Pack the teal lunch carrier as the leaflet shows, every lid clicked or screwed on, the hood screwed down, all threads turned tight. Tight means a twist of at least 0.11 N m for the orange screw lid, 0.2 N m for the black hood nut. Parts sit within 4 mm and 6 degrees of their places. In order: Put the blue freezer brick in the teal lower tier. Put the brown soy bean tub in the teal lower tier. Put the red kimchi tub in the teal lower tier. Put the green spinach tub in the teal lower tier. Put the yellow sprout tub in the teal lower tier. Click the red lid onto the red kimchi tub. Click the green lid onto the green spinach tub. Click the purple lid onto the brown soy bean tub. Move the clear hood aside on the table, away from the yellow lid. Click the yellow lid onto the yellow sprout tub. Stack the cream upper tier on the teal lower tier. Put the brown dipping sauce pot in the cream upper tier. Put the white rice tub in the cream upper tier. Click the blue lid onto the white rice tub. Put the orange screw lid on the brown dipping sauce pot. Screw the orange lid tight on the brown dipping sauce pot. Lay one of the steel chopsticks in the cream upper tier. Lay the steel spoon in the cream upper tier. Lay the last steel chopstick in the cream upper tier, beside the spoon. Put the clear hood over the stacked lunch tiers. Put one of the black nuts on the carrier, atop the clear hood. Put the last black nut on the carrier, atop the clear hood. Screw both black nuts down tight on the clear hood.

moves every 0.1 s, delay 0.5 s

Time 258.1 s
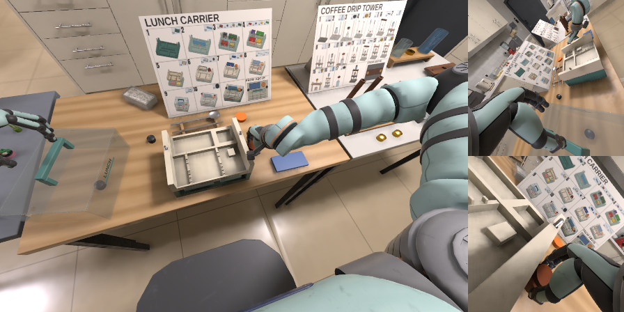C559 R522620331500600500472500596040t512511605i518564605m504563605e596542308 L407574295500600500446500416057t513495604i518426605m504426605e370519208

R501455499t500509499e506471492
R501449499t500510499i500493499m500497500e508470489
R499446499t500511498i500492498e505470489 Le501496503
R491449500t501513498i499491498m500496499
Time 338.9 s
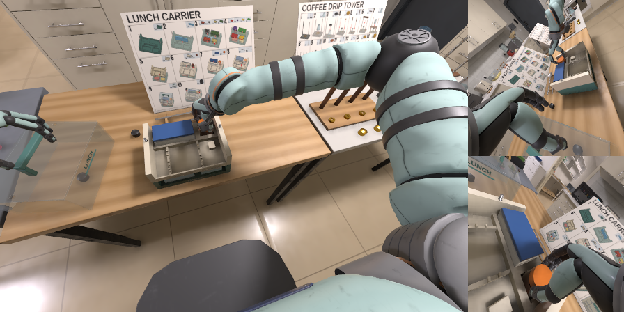C559 R482603339500600500441500580036t512514604i518562605m503564605e569538319 L406574295500600500447500415061t513497604i518424605m503424606e371518208

R502502499500502500500
hold
hold
R502501499t504528492i499483496m501489497
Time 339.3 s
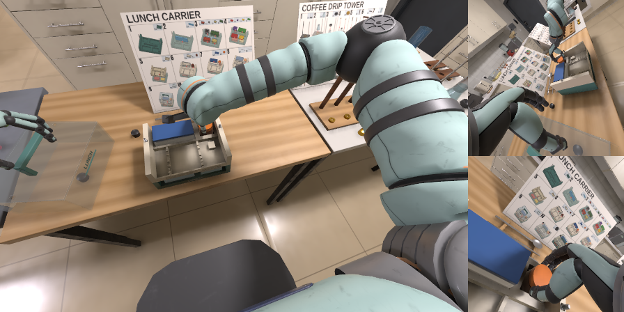C559 R483603340499600500505500600036t512514604i518562605m503563605e553534320 L406574295500600500447500415061t513497604i518424605m503424606e371518208

R502499499t504527493i499484496m501490497
Rt501509499i500494499m500496499
Rt499499500i500501500m500501500
Rt499499500
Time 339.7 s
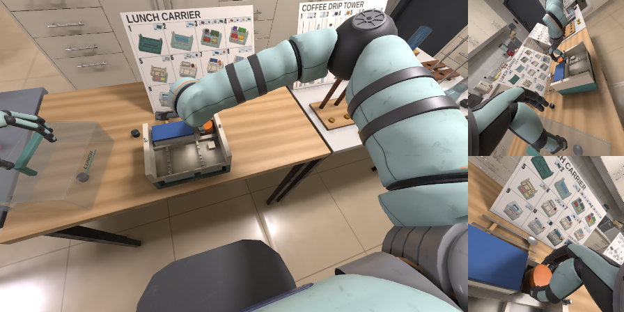C559 R482603340499600501513499599036t512514604i518562605m503564605e550533320 L407574295500600500447500415061t513497604i518424605m503424606e371518208

Rt499499500i500502500m500502500
Rt500498500i500502500m500502500
Rt500495500i500506500m500506500
hold
Rt501498500
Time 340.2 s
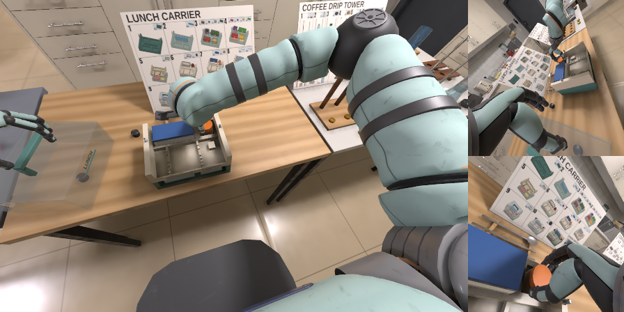C559 R483603339500600501513499599039t512512604i518564605m503565605e550533320 L407574295500600500447500415061t513497604i518424605m503424606e371518208

hold
R501498500500498500500m501500500
R501496499500485500500
R502495498500471500500
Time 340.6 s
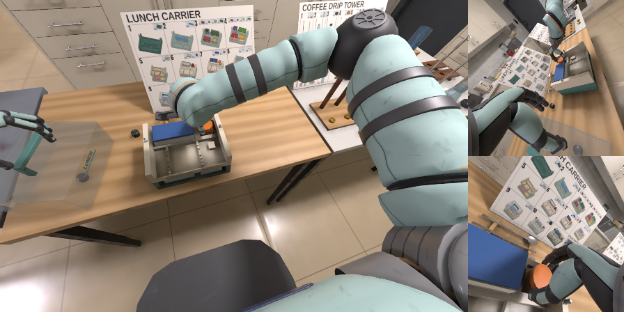C559 R483603339500600501513500599047t512509604i518568605m503569605e550533320 L407574295500600500447500415061t513497604i518424605m503424606e371518208

R502497498500466500500
R502498499500465500500
R501499499500465501500
R501499499500465501500
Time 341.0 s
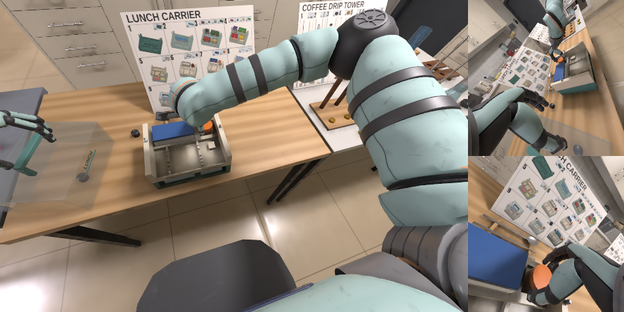C559 R483603340500600500509500600050t513508604i518570605m503571605e551533320 L407574295500600500447500415061t513497604i518424605m503424606e371518208

R501499498500464501500
R501498498499467501500t500503500i499497500m500497500
R501498499499480500500t500505500i499494500m500495500e506497499
R501499500500493501500t500505500m500495500
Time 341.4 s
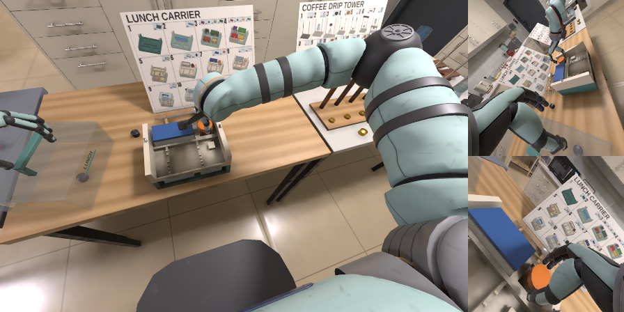C559 R483602339501600500459500591050t513508604i518570605m504571605e563537320 L406574295500600500447500415061t513497604i518424605m503424606e371518208

Rt500505500i500495500m500495500
Rt500499500i500495500m500495500
Rt500499500i500501500m500495500
Rt500508499i500497499m500498499
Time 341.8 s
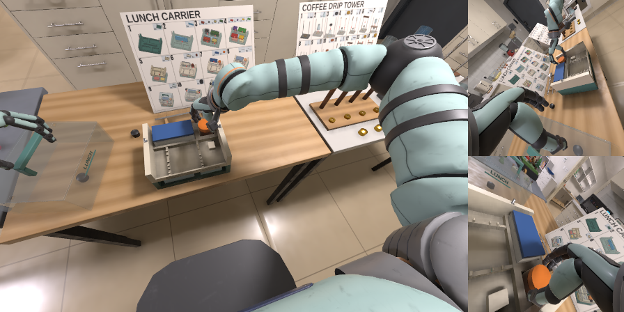C559 R483602339500600500421500561047t513509604i518569605m504569605e573539318 L406574295500600500447500415061t513497604i518424605m503424606e371518208

Rt502526494i500487497m500495498
Rt504539487i500477493m500489496
Rt504540485i499475492m500486496
Rt504539484i499473491m500483495
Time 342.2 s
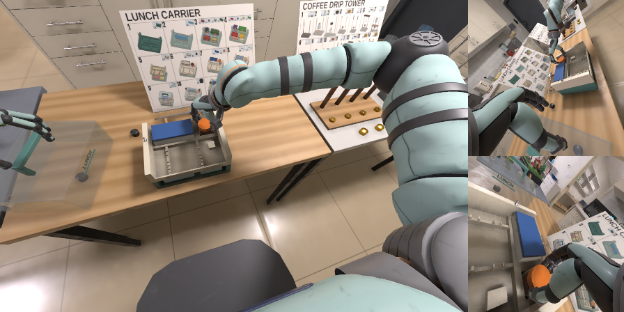C559 R483602339499600500419499558040t513511605i517564605m504564605e574538318 L407574295500600500447500415061t513497604i518424605m503424606e371518207

R500502499
R501506499500502500500t504539484
R504507498500514499500
R505507498499527499500
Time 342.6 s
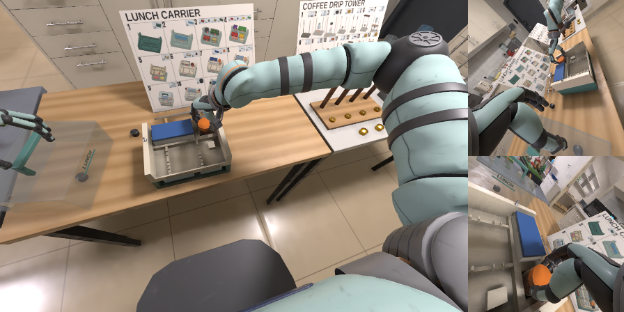C559 R483602339499600500419499558036t513515604i519563605m503564605e574538318 L407574295500600500447500415061t513497604i518424605m503424606e371518207

R504507499499534500500
R504507500500535500500
R505506500500535499500
R505506500499533499500
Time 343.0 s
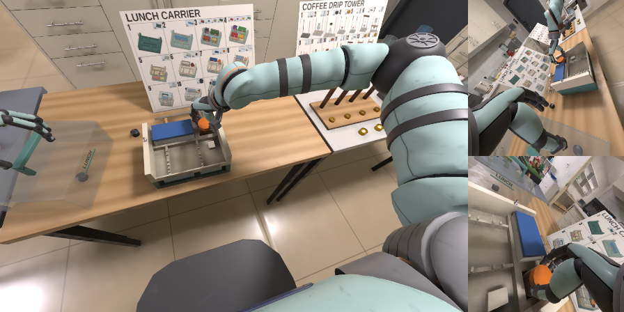C559 R483603339499600501421499562034t512516604i521561605m502564605e573539318 L406574295500600500447500415061t513497604i518424605m503424606e370518208

R505506499499521499500
hold
hold
R506506499500501500500
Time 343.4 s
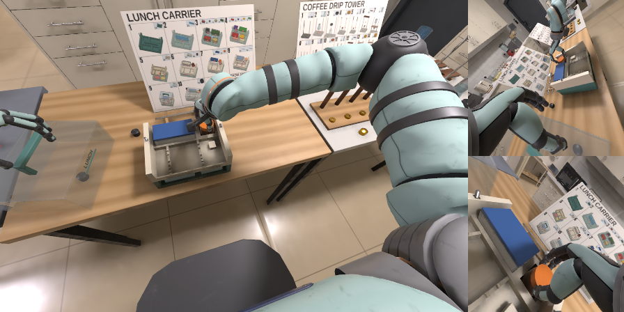C559 R483603339499600501460499592034t508517604i522561605m503566605e568539320 L407574295501600500447500415061t513497604i518424605m503424606e371518208

hold
R505506499
hold
R503503500
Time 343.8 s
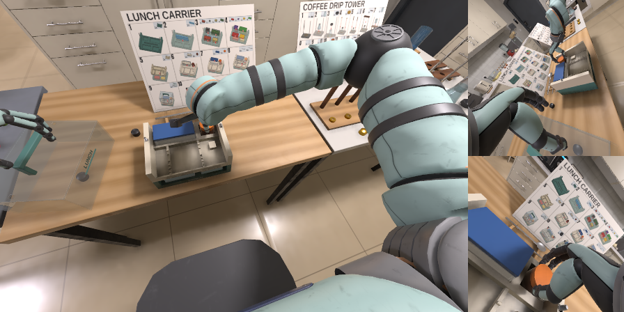C559 R484603339499600501483499599034t510517604i522561605m503566605e561538320 L407574295500600500447500415061t513497604i518424605m503424606e371518208

R500500501t504530490i496481495m501487497
R500499501t501511498i498494499m500495499
Rt500500499i500501500m500501500
Rt500499500i501501500m500502500
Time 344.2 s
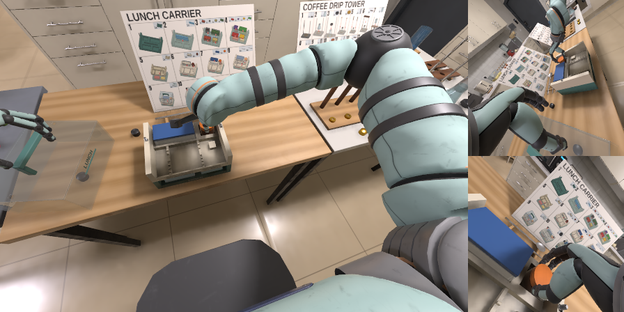C559 R484603339499600501483499599034t510517604i522561605m503565605e561538320 L407574295500600500447500415061t513497604i518424605m503424606e371518208

Ri501502500m500502500
Rt500499500i501502500m500503500
Rt501495500i500506500m500505500
Rt502492500i497507500m500506500
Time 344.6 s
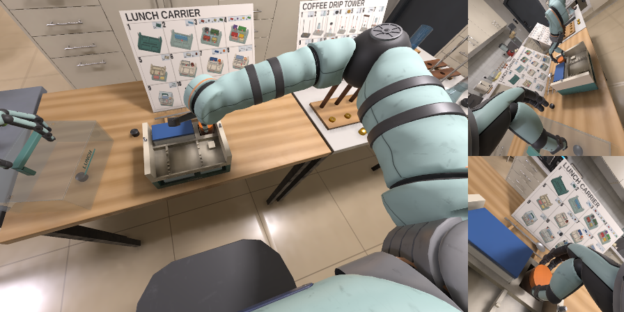C559 R483602339499600501484499599036t510515604i522561605m503565605e559537320 L407574295500600500447500415061t513497604i518424605m503424606e371518208

Rt502495500i496505500m500503500
Rm500499500
R501499499500497500500t501501501i498501501
R501497499500485500500e512501499
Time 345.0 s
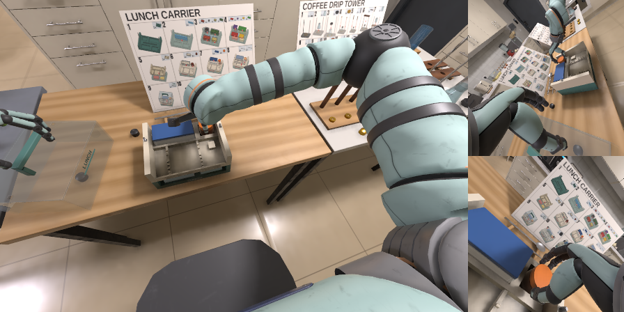C559 R483603339500600501484499599041t510513604i523564605m503568605e559538320 L407574295500600500447500415061t513497604i518424605m503424606e371518207

R501496499500473500500i499500500
R501496499500467500500
R502498499500465500500
R501499499500466501500
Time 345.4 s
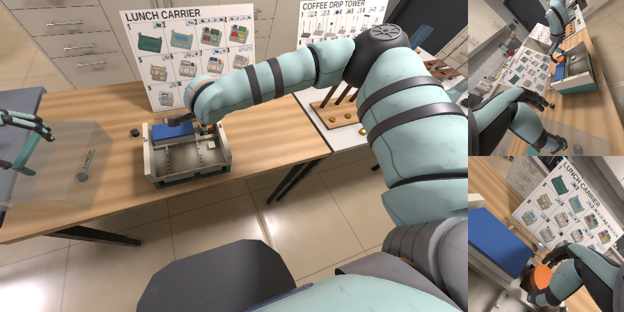C559 R483603339500600501483499599051t512507604i519570605m503572605e559538320 L407574295500600500447500415061t513497604i518424605m503424606e371518207

R501499499500469501500t500501500i500497500m500497500
R501498499500480501500t500503500i500495500m500495500
Ri500495500m500495500
Rt500504500i500495500m500495500
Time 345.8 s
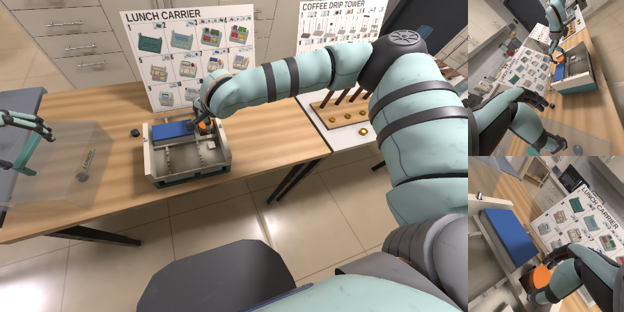C559 R483602339500600500445500584050t513508605i518570605m503571605e567539319 L407574295500600500447500415061t513497604i518424605m503424606e371518207

Ri500495500m500495500
Rt500504500i500495500m500495500
Rt500499500i500495500m500499500
Rt500507499m500497499
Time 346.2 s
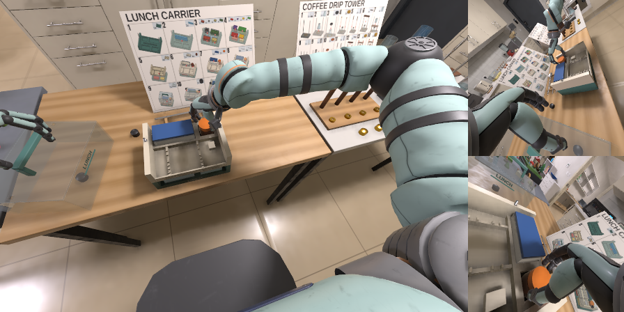C559 R483602339499600501419499558045t513510605i518567605m503567605e574540318 L406574295500600500447500415061t513497604i518424605m503424606e371518207

Rt501524495i499487497m501492498
Rt503538488i499478493m501487496
R501500499t504540485i499475491m501485495
R501504500t503535488i498478492m500484495
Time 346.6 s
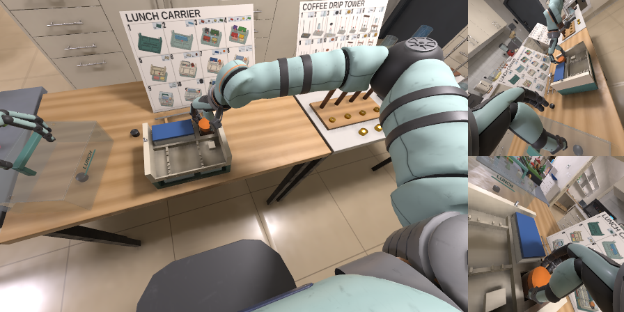C559 R483602339499600501419499558039t513511605i518562605m503563606e574540318 L407574295500600500447500415061t513497604i518424605m503424606e371518207

R502507500500502500500t502530491i497482494m500486496
R504508499499514499500t503533488i497480493m501484495
R506508499499528499500t504537486i499477492m502483495
R506507500500534500500t506540484i498474490m501481494e484501504
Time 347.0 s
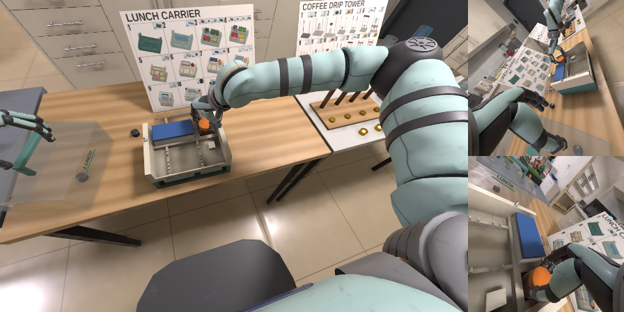C559 R483602339499600500419499559034t513514604i519559605m503563605e574540318 L407574295500600500447500415061t513497604i518424605m503424606e371518207

R506507500500535500500m500481494e478499504
R507507500499535499500e474499504
R507507500499533499500
R507507500499521499500
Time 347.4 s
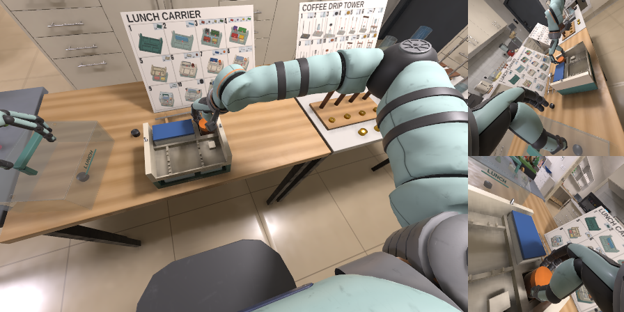C559 R483603339499600500428499570034t510515604i519559605m503564605e573541319 L407574295500600500447500415061t513497604i518424605m503424606e371518208

R507507499499508499500
hold
hold
R504503500
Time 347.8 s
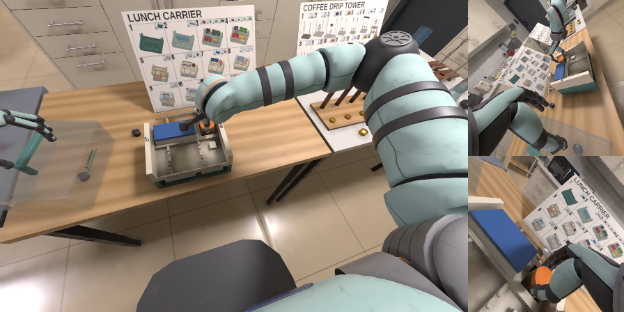C559 R483603339499600501471499596034t513516604i515561605m501564605e566539320 L407574295501600500447500415061t513497604i518424605m503424606e372518208

R502500500t502531490i501478494m502486497
R502500500t500511498i501493499m501495499
Rt500499500i500501500m500501500
R502501500500501500500i499502500
Rt499499500i499502500m500502500
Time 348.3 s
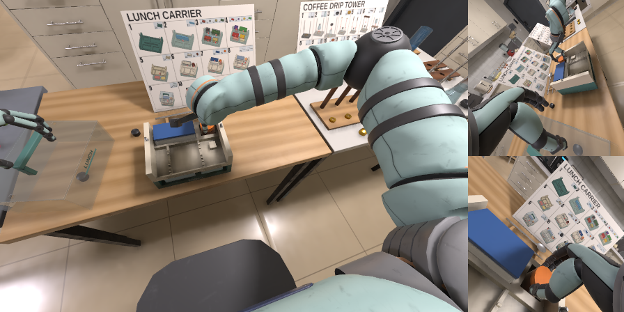C559 R484603339499600501482499598034t514516604i515561605m501563605e561539320 L407574295500600500447500415061t513497604i518424605m503424606e372518208

R502500499t499499500i499502500m500503500
Rt499495500i499505500m500506500
Rt499493500i500508500m501507500
Rt499495500i502506500m501503500
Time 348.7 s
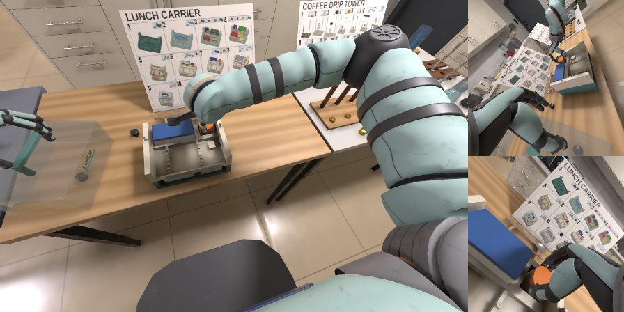C559 R483602339500600500483500599036t515514604i517562606m502564605e559538320 L407573295500600500447500415061t513497604i518424605m503424606e371518208

Rt499499500i502503500m502501500
R501498499500498500500
R501497499500486500500
R501496499500474500500
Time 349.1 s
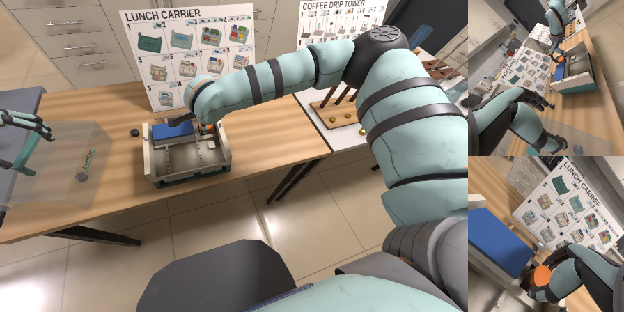C559 R483603339500600500484500599043t514511604i515565606m501568605e559538320 L407574295500600500447500415061t513497604i518424605m503424606e371518207

R502497499500469500500
R502498499500468501500
R501498499500468501500
R501499499500470501500t500503500i500498500m500497500e513500497
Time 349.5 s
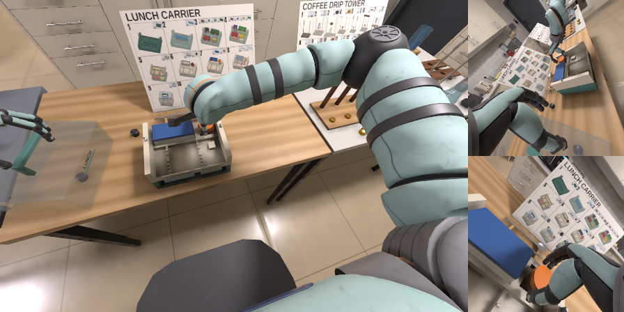C559 R483603339500600500483500598051t513507604i517571606m503571605e560538320 L407574295500600500447500415061t513497604i518424605m503424606e371518207

R500499499500482501500t500506500i500496500m500495500
R501498500500494501500m500495500
Rt500505500i500496500m500495500
Rt500499500i500495500m500495500
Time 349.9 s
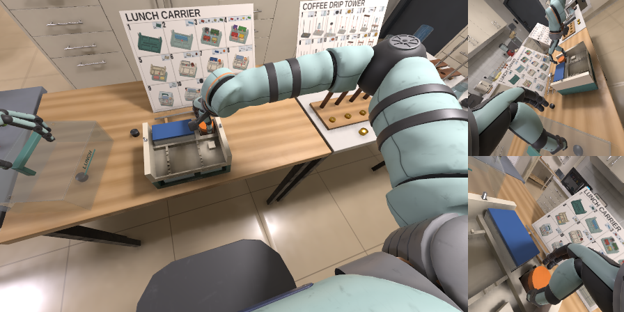C559 R483602339500600500443500582051t513507604i517571606m504571605e569541319 L407574295500600500447500415061t513497604i518424605m503424606e371518207

Ri500495500m500495500
Ri500494500m500500499
Ri500494500
Ri500496500
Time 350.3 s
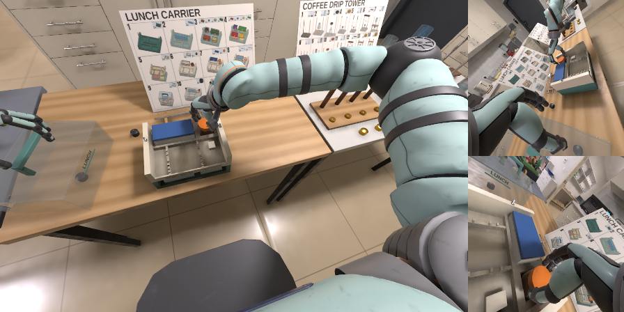C559 R483602339500600500422499563043t513511605i517568606m504567605e574540318 L407573295500600500447500415061t513497604i518424605m503424606e371518207

Rt500516498i500491498m500494499
Rt502529494i500483495m500489498
Rt503538487i499477491m500487496
R501500499i499477491
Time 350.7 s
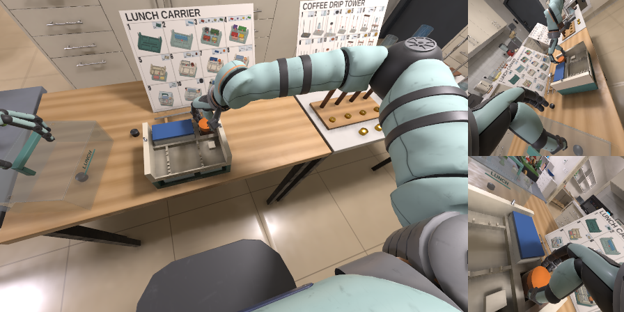C559 R483602339499600500422499563040t513510605i517562606m504563605e574540318 L407574295500600500447500415061t513497604i518424605m503424606e371518207

R501504499t504538486i499475490m501485496
R502507499t504540485i500473490
R504507499500501499500t504540484m501484495
R506507499500503499500i501473489
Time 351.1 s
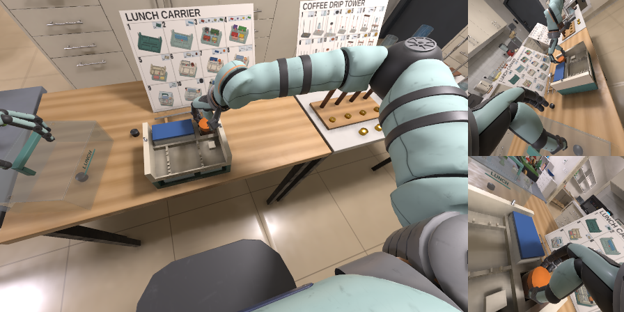C559 R483602339499600500422499563036t513512604i518560606m503562605e574540318 L407574295500600500447500415061t513497604i518424605m503424606e371518207

R506507499t504540484i503471489
hold
hold
hold
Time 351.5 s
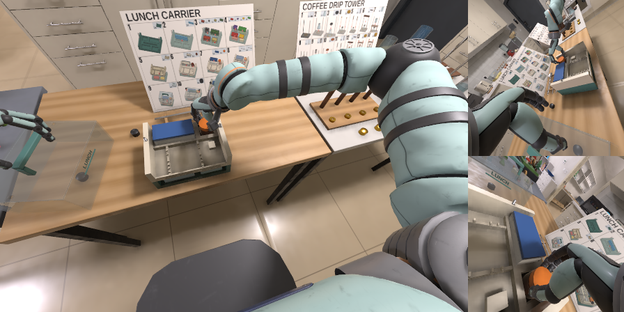C559 R483602339499600501422499562034t513514604i516559605m503562605e574541318 L407574295500600500447500415061t513497604i518424605m503424606e371518208

R504507500499507500500
R504507500499514500500
R504507500499517499500
R505507500499516499500
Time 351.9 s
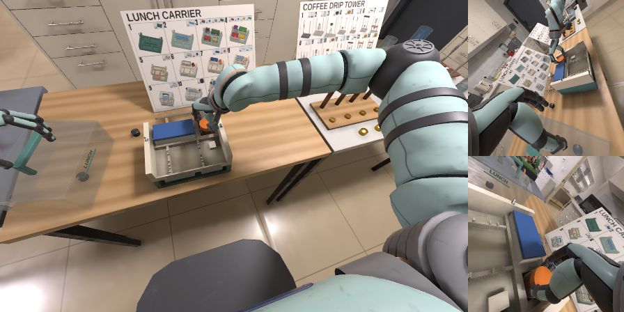C559 R483603339499600501423499564034t513515604i517560605m502563605e574541318 L407574295500600500447500415061t513497604i518424605m503424606e371518208

R505507501499512499500
R502499500500499500500
hold
hold
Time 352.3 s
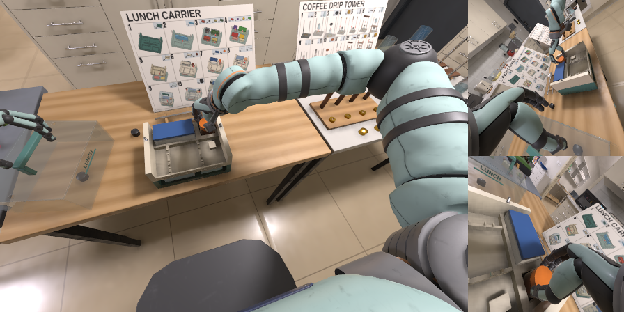C559 R483603339499600501430498571034t511515604i519560606m503564605e573542319 L407574295500600500447500415061t513497604i518424605m503424606e371518208

hold
R502501500500501500500
R501498499500500500500
hold
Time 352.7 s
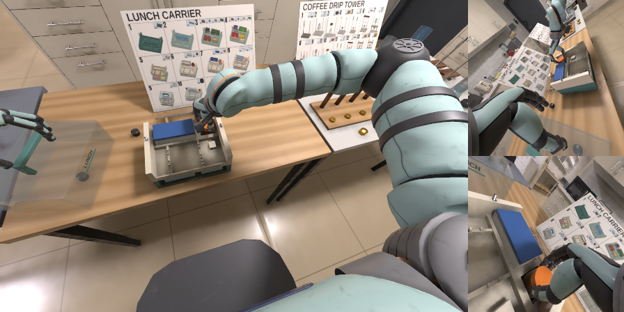C559 R483602339499600501439499579034t510515604i519559606m503564605e572541319 L407574295500600500447500415061t513497604i518424605m503424606e371518208

Rt504539484i498474489m501483495
hold
hold
R501498499
